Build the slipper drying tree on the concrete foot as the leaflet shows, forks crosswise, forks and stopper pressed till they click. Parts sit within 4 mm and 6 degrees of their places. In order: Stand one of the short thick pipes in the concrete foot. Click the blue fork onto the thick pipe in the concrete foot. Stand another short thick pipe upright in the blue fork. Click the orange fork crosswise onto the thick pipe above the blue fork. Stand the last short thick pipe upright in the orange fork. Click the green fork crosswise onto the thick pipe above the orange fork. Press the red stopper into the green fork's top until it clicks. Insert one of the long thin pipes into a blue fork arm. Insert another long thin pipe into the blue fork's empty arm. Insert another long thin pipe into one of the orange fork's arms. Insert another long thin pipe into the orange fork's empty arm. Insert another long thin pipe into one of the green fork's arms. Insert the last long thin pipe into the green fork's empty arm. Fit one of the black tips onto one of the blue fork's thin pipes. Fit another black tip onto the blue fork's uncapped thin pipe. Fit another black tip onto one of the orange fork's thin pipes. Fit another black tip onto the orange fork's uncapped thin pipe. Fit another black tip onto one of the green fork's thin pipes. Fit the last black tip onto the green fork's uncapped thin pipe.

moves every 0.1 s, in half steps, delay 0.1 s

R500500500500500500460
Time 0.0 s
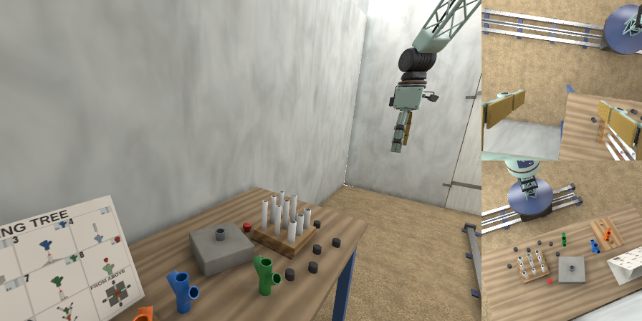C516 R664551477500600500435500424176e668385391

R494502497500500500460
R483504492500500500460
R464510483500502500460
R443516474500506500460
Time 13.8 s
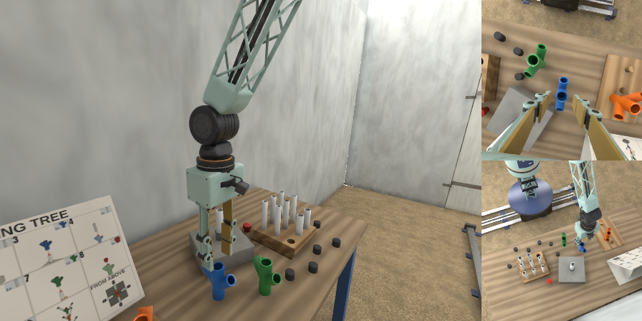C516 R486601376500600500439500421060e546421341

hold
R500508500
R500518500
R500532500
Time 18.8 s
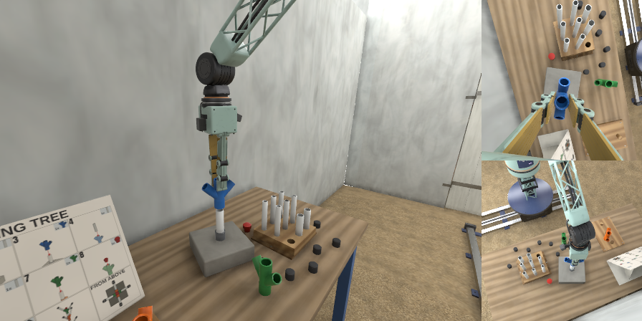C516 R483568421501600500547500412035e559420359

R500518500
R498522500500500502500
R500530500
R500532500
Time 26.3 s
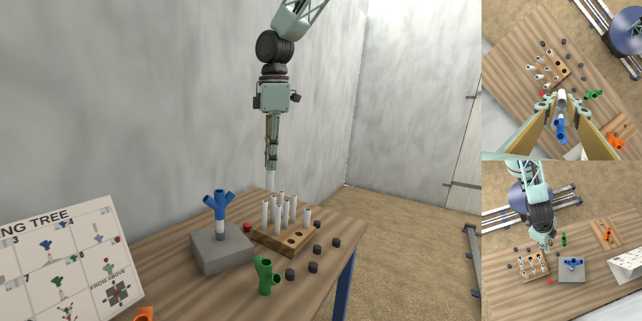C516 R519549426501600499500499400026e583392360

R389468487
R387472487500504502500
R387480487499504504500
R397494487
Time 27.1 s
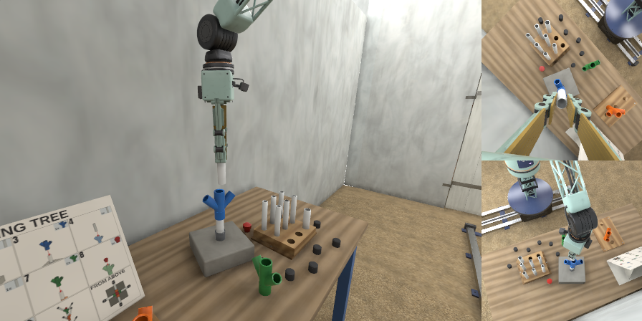C516 R483546421501600499497499400026e564408355

R494516499
hold
hold
hold
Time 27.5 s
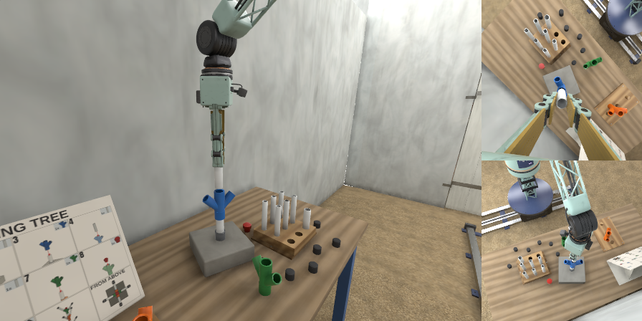C516 R483548421499600500497500400026e564408355

hold
R500506500
R502514500
R500518500
R500518500
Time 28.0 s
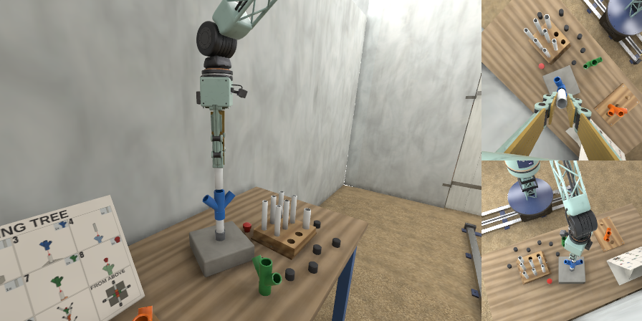C516 R483550421500600500497500400026e564409356

R500522500
R500528500
R500532500
R500530500
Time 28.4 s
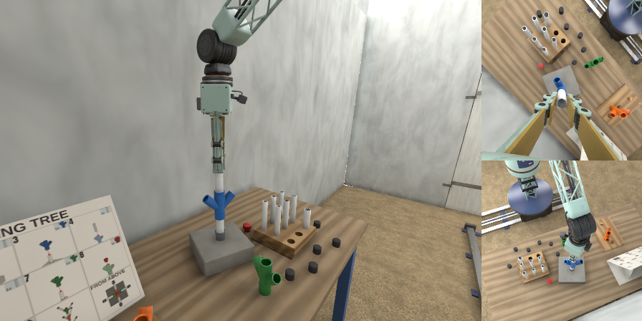C516 R483555421500600499497499400026e563412357

R500522500
R500514500
hold
hold
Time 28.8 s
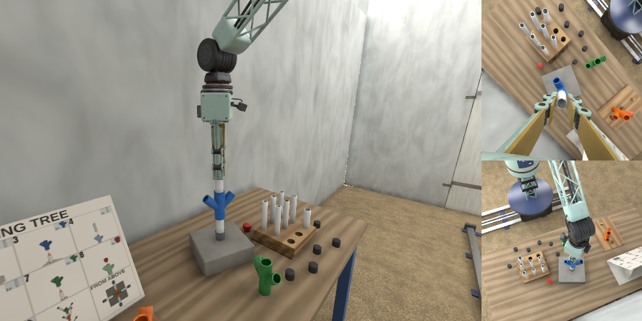C516 R483558421499600500497500400026e562414357

R500504500500500500528
hold
hold
hold
hold
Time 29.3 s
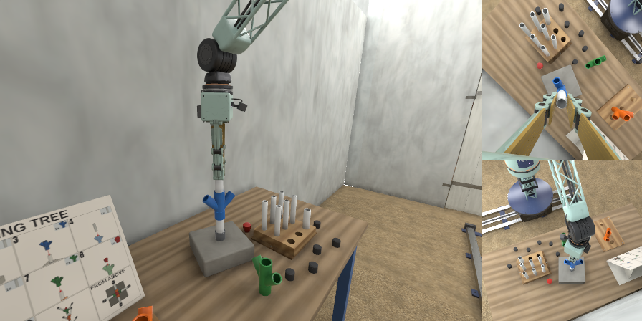C516 R483558421499600500497500400026e562414357

hold
hold
hold
hold
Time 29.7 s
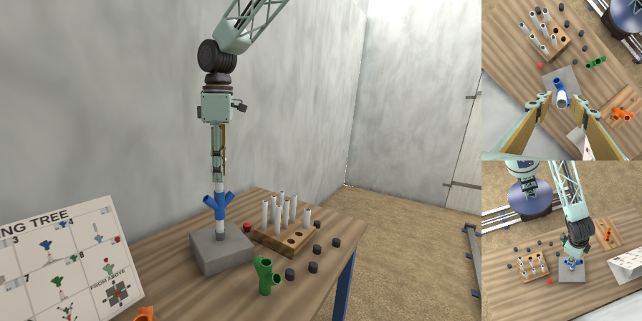C516 R483559421499600500497500400054e562414357

hold
R500488500
R500474500
R500446498500502500500
R497430494500504498506
R493426479500510498500
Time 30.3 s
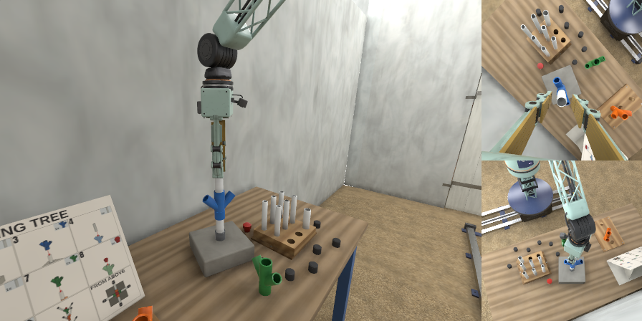C516 R483552421499600500496500400054e564409355

R485440460498516498500
R476466434498526500500
R469492415500532500500
R467520401500536498500
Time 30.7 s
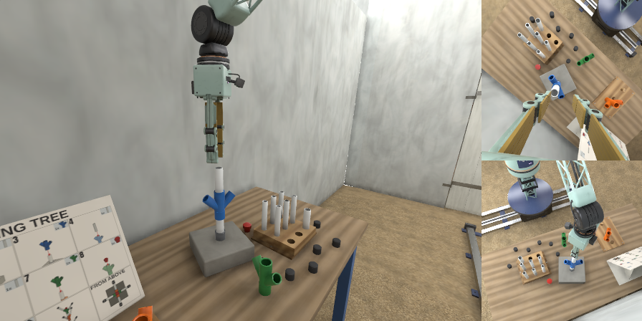C516 R479541411499600500482500402060e563401347

R465536399498538498500
R465548401498538500500
R464554403498538500500
R466556405498538500500
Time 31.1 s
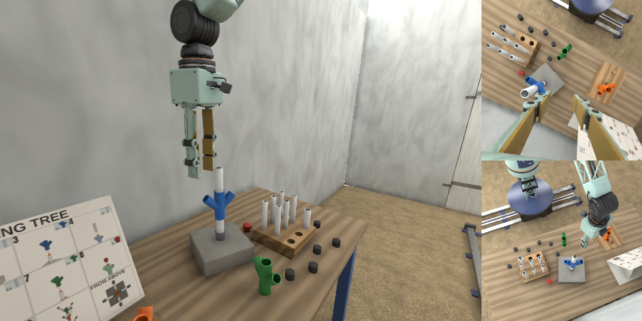C516 R472549391500600500456500410060e556402337

R468562409498540500500
R469564409498538502500
R468562409500538502500
R468564409500538502500
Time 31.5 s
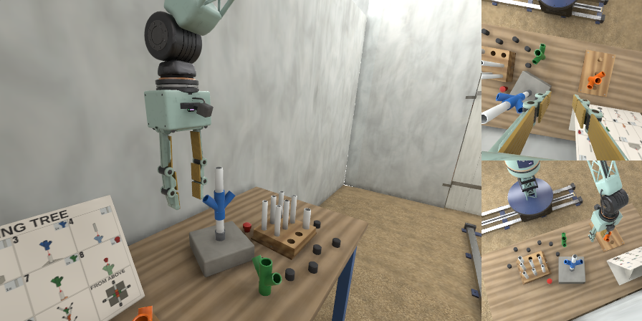C516 R465562372500600500433500426060e548406328

R468568409498538502500
R469568413498538502500
R471570415498538502500
R471574415500538502500
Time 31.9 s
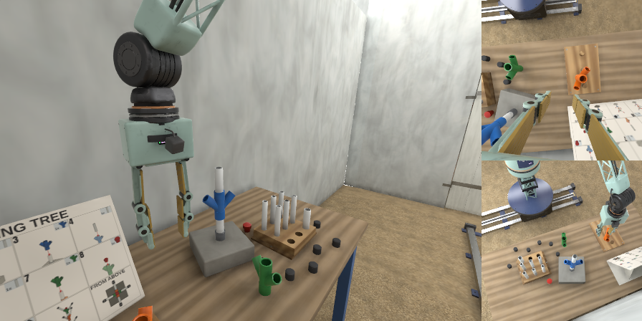C516 R459576353501600500415501448060e539414319

R472574422500538502500
R477574432500532502500
R483566447498524502500
R488552466498512502500
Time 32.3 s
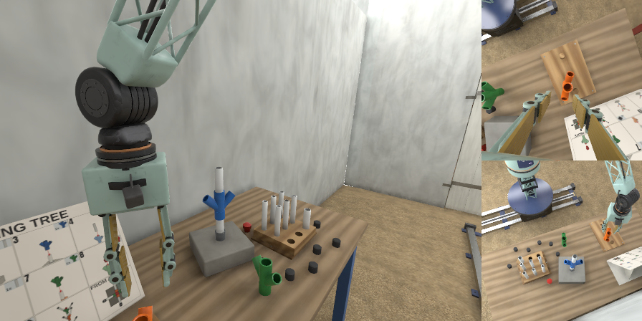C516 R454591338501600501404501471060e532424311

R492538481500506502500
R497524492
R500514498
hold
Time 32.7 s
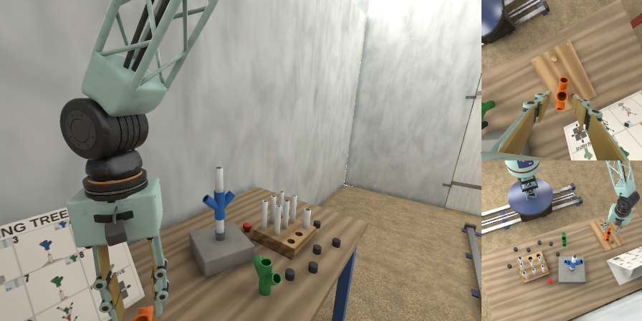C516 R452598334501600501403501475060e529428310

hold
hold
R500506500
R498516500
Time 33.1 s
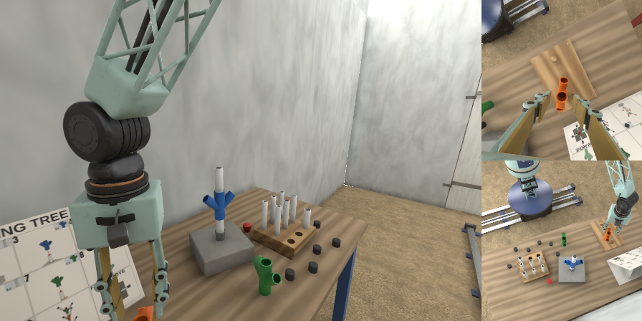C516 R452598334500600500403500475060e529428310

R498532500
R500542500
R502542500
R500536500500500502500
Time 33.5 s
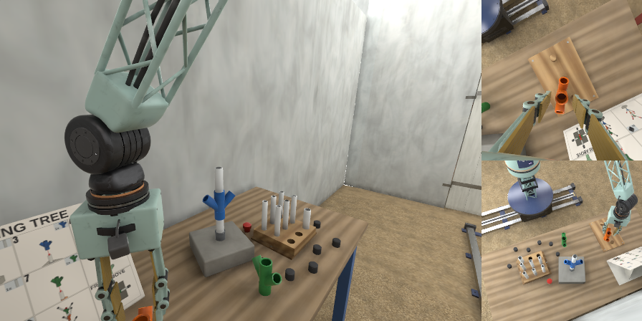C516 R452605334501600500403501475060e527434311

R500524500
R500514500
R500504500
hold
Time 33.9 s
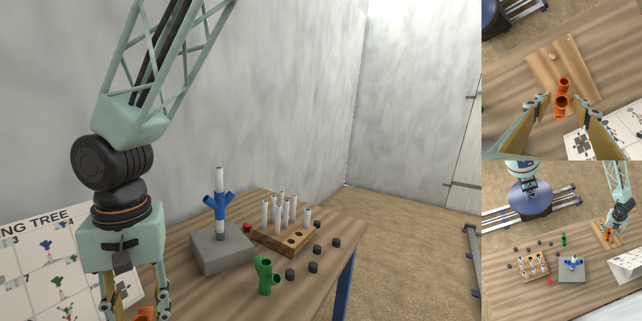C516 R452610334500600500403500475060e527436311

hold
R500500500500500500460
R500500500500500500460
R500500500500500500460
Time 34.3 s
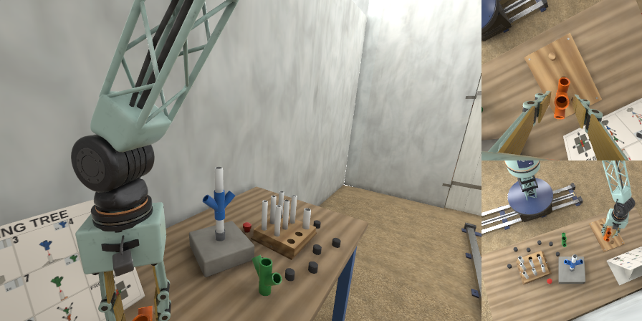C516 R452610334500600500403500475053e527436311

R500498500500500500460
R500500500500500500464
hold
hold
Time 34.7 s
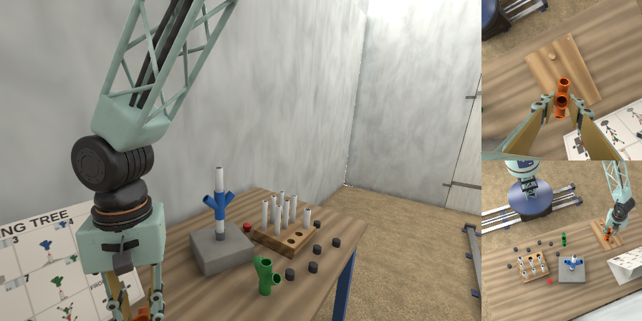C516 R452610334500600500403500475035e527436311

hold
R500488500
R500474500
R502452502
R503434508
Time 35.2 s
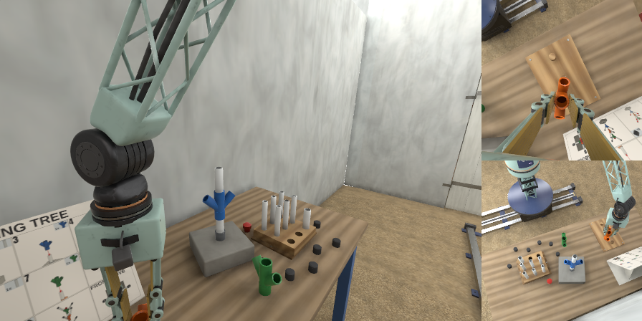C516 R452605335499600500403499475035e528432311

R511418528498498498500
R516410548498496498500
R522412565498494498500
R525414574498494498500
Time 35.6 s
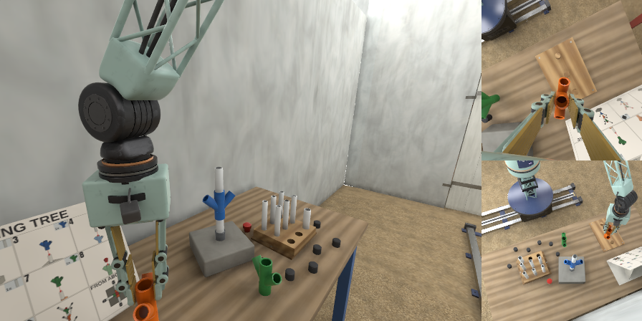C516 R455588343499600500404499472035e535420315

R526418578500492498500
R528420580500492498500
R530422583500492498500
R529424585500494498500
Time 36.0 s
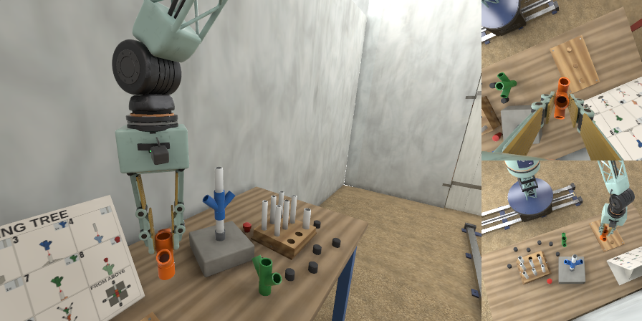C516 R461571359499600499406499467035e544410324

R529426585500494498500
R529426585502494498500
R529426585502494498500
R529430585502494498500
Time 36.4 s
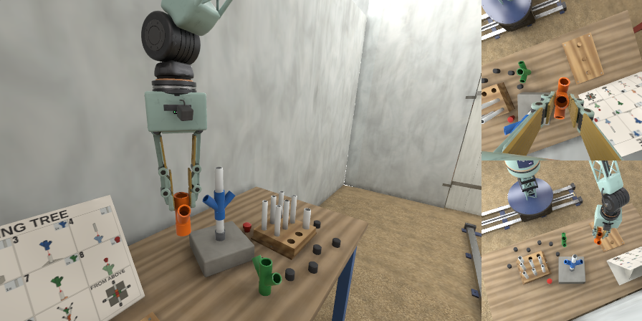C516 R467556377499600500407499463035e552403332

R529430586500492498500
R531430587500492498500
R531432587500494498500
R531434589502494498500
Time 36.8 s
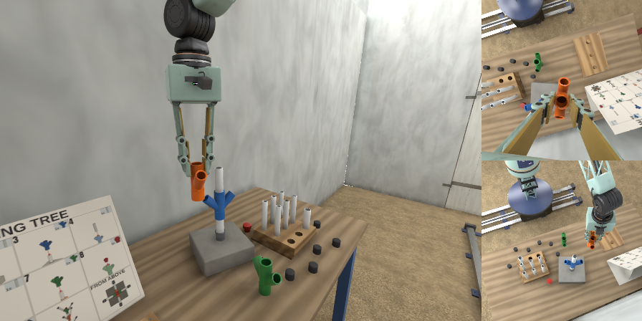C516 R473541394500600499409499458035e560399340

R531434591502494500500
R531442589502494500500
R529452585502494498500
R525468574
